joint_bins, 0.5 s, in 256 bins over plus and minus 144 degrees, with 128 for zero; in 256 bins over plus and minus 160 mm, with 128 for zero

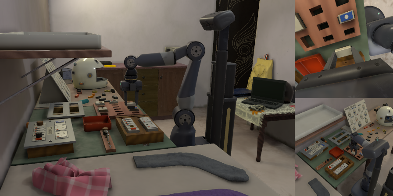R joints 13 -2 97 0 85 -104, 342 -65 74, -1 0 -100, -100 -3 1, 47. Torso joints 309. Base. Camera 614 1330 462, -24 -94 -25, -97 25 1

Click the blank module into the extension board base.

109 124 131 128 129 147 87 128 128 128 128
